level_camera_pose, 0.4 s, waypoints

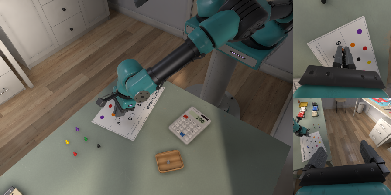R -86 414 884, -77 34 -54, -62 -20 76, 94. L -131 655 443, -33 93 -18, -48 0 88, 6. Camera 710, -3 79 62, 100 4 0
R478603471423534446438480576094 L467664361467593482452500588006

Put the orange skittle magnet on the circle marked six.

L468665360467593482451500587007
